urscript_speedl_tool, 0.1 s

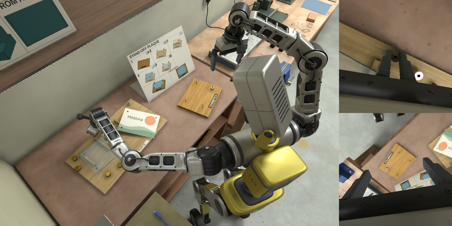R 228 595 676, 0 100 0, -93 0 -37, 110. L -397 1001 597, -32 94 12, 37 0 93, 17. Base. Camera 1030, 0 81 58, 100 0 0

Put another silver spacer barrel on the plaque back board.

speedl(in_tool([0.000, 0.000, 0.000, 0.00, 0.00, 0.00]), a=5) # right
rq_move(0) # right
speedl(in_tool([0.046, 0.001, -0.152, 0.00, 0.00, 0.00]), a=5) # left
rq_move(221) # left
set_base([0.000, 0.000, 0.00])
